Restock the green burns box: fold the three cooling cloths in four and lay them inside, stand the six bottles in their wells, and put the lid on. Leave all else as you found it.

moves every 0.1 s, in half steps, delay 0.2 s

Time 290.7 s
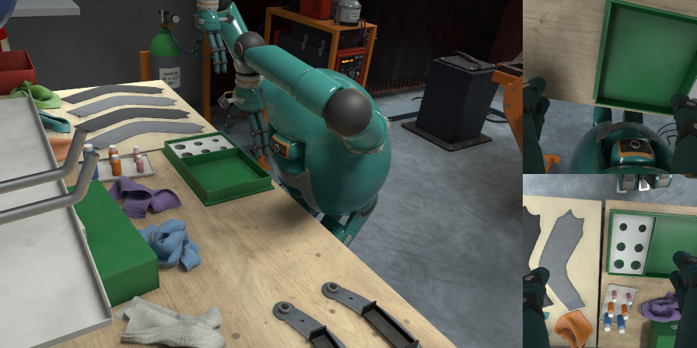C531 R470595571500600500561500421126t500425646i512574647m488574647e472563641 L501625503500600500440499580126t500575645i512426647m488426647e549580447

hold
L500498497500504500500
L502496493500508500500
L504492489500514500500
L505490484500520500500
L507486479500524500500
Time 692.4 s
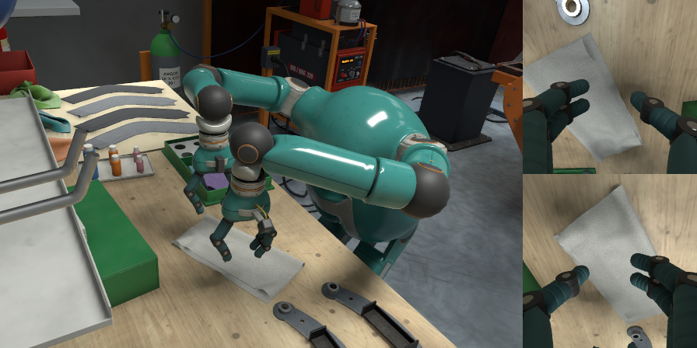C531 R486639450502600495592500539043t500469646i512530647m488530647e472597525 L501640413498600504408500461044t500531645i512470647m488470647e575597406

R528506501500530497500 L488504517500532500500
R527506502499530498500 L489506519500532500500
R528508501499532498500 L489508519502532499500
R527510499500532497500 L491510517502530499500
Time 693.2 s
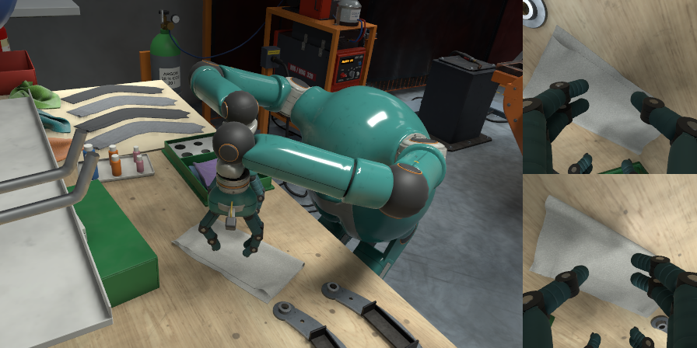C531 R499642451501600494600498492044t500469646i512530647m488530647e474594525 L496643420502600506400501508044t500531645i512470647m488470647e568599409

R518516494499532498500 L491516517502532499500
R517518492499532498500 L492518519500530500500
R515522491499530498500 L493520521499530498500
R514526492500530497500 L492524519499532498500
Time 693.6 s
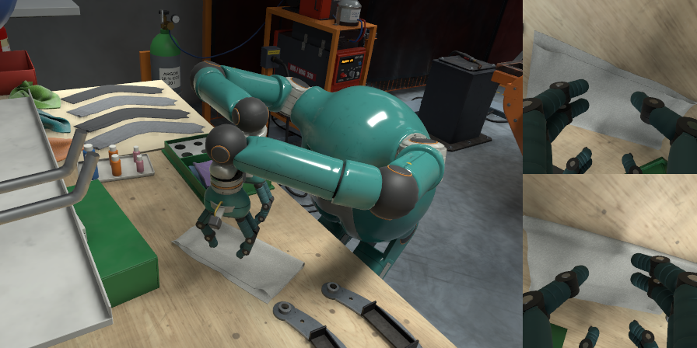C531 R503645450500600493595498468044t500469646i512530647m488530647e475594523 L494646424504600506405502533044t500531645i512470647m488470647e565601410

R511530494500530497500 L493530518500530497500
R506532495499524498500 L497532510500524497500
R503532498500516500500 L498532504500516500500
R502528499500508500500 L498530501
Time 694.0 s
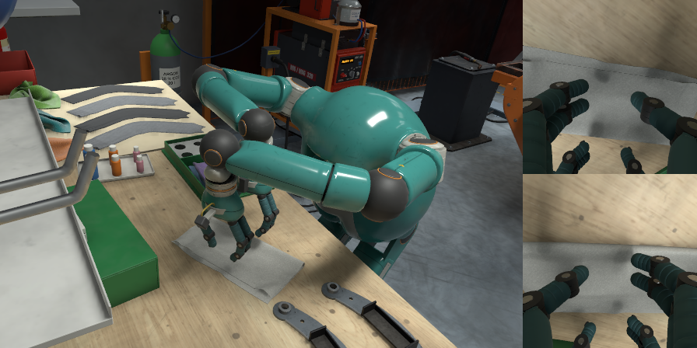C531 R506651448500600493585497447044t500469646i512530647m488530647e476596521 L493651429506600504416503554044t500531645i512470647m488470647e561604411

R502524499 L500524500500502500500
R500514500 L500512500
hold
hold
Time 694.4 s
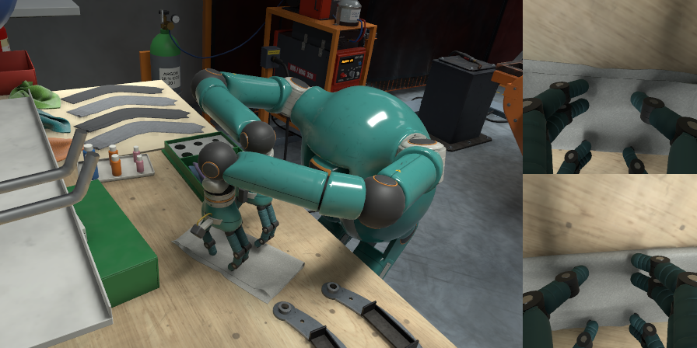C531 R506657448499600493580496441044t500469646i512530647m488530647e476598520 L493658429507600504420503560044t500531645i512470647m488470647e561607411

hold
R500502500 L500504500
R498504501 L501506502
R498506501 L501506502
R500506500498502501500 L500506500498498501500
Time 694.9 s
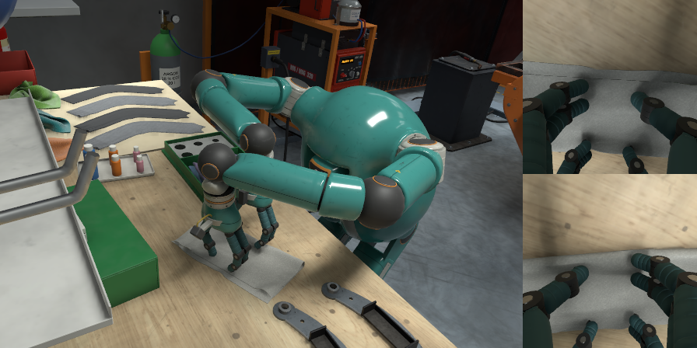C531 R506658448499600493581496441044t500469646i512530647m488530647e475599520 L492658429507600504420503560044t500531645i512470647m488470647e561608411

hold
L502502499500500500500
hold
Lt500501500
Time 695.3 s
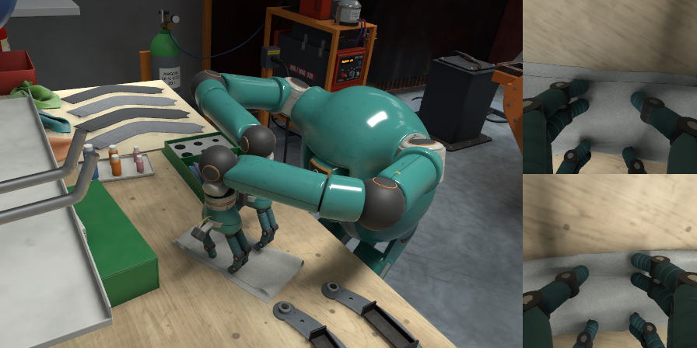C531 R506659448498600492580496440044t500469646i512530647m488530647e475599520 L493659429506600503419503559044t500531645i512470647m488470647e561608411

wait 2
R500504500 L500504500
R500506500 L500506500
R500506500t500499500 L500506500
R499506498 L500508500
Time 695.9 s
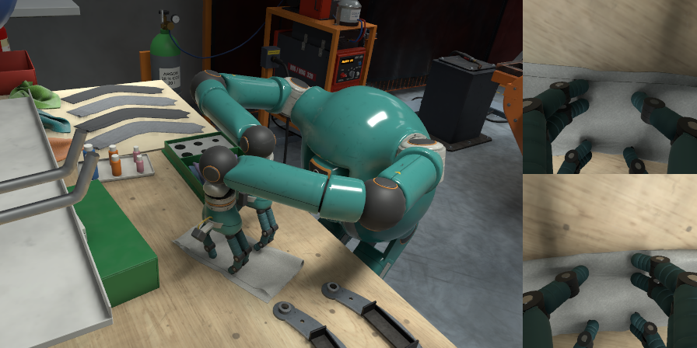C531 R506659448498600492580496440044t500469645i512530647m488530647e475599520 L493660429506600503420503559045t500531645i512470647m488470647e561608411

Lt500501501
R500506500t500501500i500499500m500499500 Lt500500501m500501500
Rt500506499i500495499m500495499 Lt500495499i500504499m500505499
Rt500511497i500491498m500491498 Lt500490498i500509499m500509499
Rt500514497i500490498m500490498 L502506499t500487497i500511498m500511498
Rt500512497i500491498m500491498 Lt500488497i500510498m500509498
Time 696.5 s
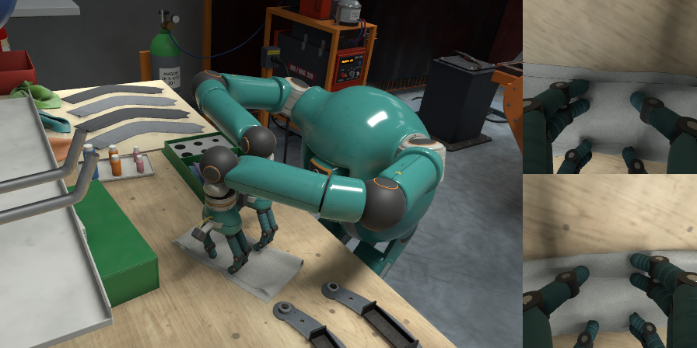C531 R506659448498600492580497440040t500471645i512528646m488528646e475599520 L492660429506600504420503559041t500530645i512471646m488472646e561608410

R499504498t500508499i500493499m500493499 L500504500t500491498i500509498m500508498
Rt500503500 L500504503t500496500i500505500m500504500
R500504500t500499502i500499501m500499501 L498504501t500501502i500501501m500501501
Rt500497502 L500504500t500503502
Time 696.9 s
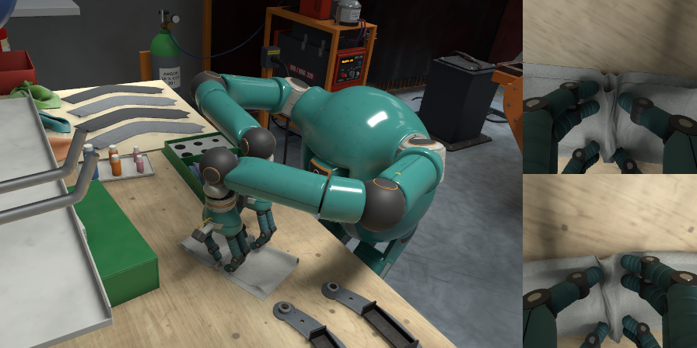C531 R506660448498600492580497440017t500484642i512518644m488518644e475600520 L493660429506600503420503559017t500516642i512482644m488483644e561608410

Rt500497502m500502501 L500506500t500503502i500499502m500499501
R500506500t500497502i500501501m500501501 Lt500503502m500499501
Rt500496502i500502501 Lt500504502m500499501
Rm500501501
Rt500495502i500503501m500502501 Lt500504501i500497501m500498500
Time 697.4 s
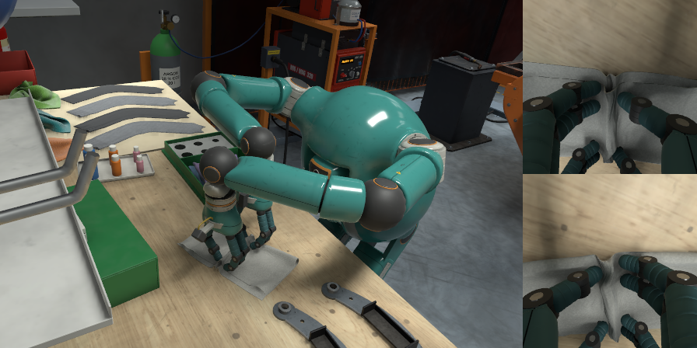C531 R506660448498600492580496440017t500483643i512517645m488519646e475600520 L493660429506600503419503559017t500517644i512483645m488482646e561608410

Rt500494502i500505501m500503500 Lt500506502i500495502m500496501
R498506501t500493502m500504500 L500506500t500507502i500494502m500495501
Rt500492502i500505501 Lt500507502i500494502
Rt500492503i500505502m500502501 Lt500507502i500493502m500498500
Rt500496502i500502501 Lt500503502i500497502m500501500
R497506500t500503500i500497500m500496499 Lt500501501i500499501m500502500
Rt500508498i500492498m500492498 L499506498t500495499i500504499m500506498
Rt500511497i500490498m500490497 Lt500491497i500508498m500509497
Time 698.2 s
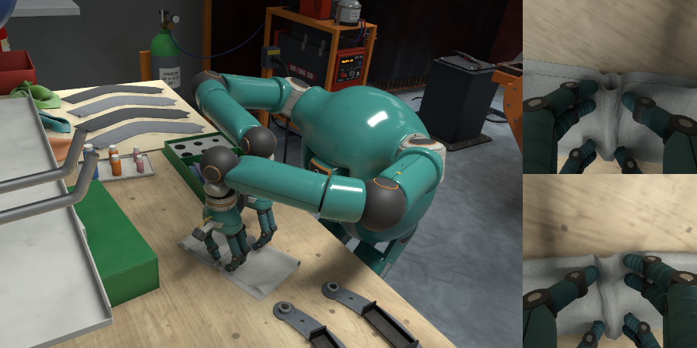C531 R507659448498600492580496440026t500480644i512522646m488523647e475599520 L493660429506600503420503559026t500521645i512480646m488478647e561608410

Ri500491498m500491498 Lt500489496i500509497m500510497
Rt500507498i500493498m500493498 Lt500491497i500508498m500508498
Rt500504499i500495499m500496499 L500504500
Rt500501501i500498501m500499501 L500504500t500498500i500502500m500502500
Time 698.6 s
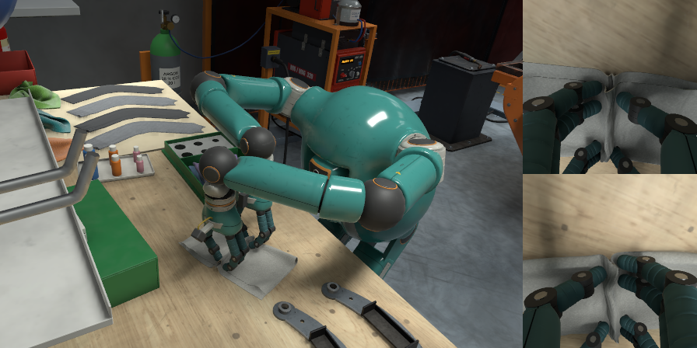C531 R506660447498600492580496440007t500489642i512514644m488513644e475600520 L493660429506600503420503559008t500512642i512487644m488487644e561608411

R498504501t500498502i500500501m500501501 L500504500t500501501i500500501m500499501
R498506501t500497502i500501501m500502501 L500506500t500503502i500498502m500498502
Rm500501501 Lt500504502
Rt500497501i500501501m500502501 Lt500504502i500497502m500498501
Rt500497502 Lt500501501i500499501m500500501
Rt500496502
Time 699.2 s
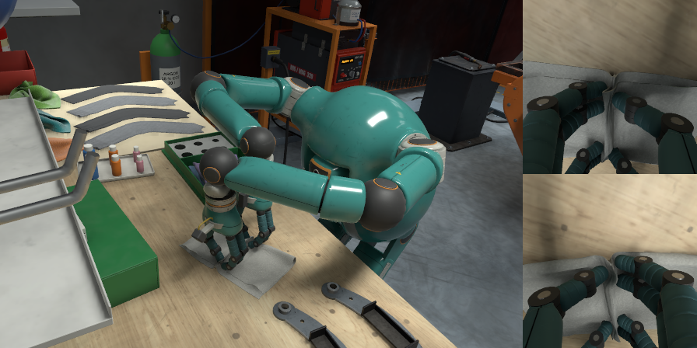C531 R506660448498600492580496440007t500489643i512513645m488514646e475600520 L493660429506600503420503559006t500511643i512489644m488488646e561608410

Rt500495502i500503502m500502501 Lt500499500i500501501m500502499
Rt500500501i500500501m500498500 L500506500t500495499i500504500m500505498
R498506501t500505498i500496499m500494498 Lt500493497i500506499m500506497
Rt500509497i500494498m500491497 Lm500506498
Ri500493498m500492497 Lt500494497i500505499
Lt500494498
Rt500507497i500493498
Rm500495498
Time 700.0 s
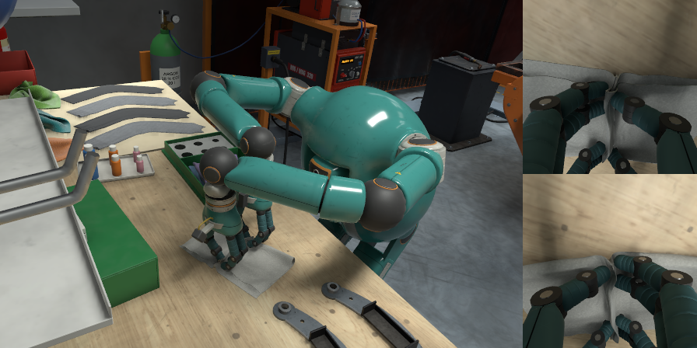C531 R506660448499600492580496440001t500492643i512512645m488510645e475600520 L493660429506600503420503559001t500509643i512491644m488491644e561608410

Ri500493498 Li500505499m500505498
hold
hold
Lt500493497
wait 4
R498500501 L500502500
R498494501 L500496500
R499486498i500493498m500495499 L499486498
R499478498m500495499 L499478498i500505499
R500474500t500505498 L500472500
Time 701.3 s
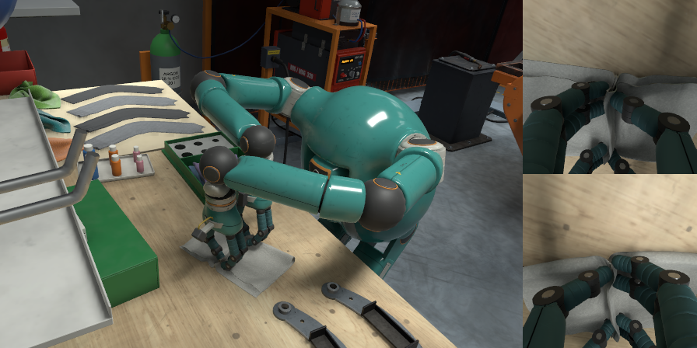C531 R506659448498600492580496440000t500494642i512510645m488509644e475599520 L493660429507600503420504559000t500508643i512491644m488491644e561608410

R500472500t500506498i500495498m500495498 L500470500i500506498
R500470500m500495498 L498468501m500506498
R500470500 L498470501
R500470500i500494498m500494498 L500470500
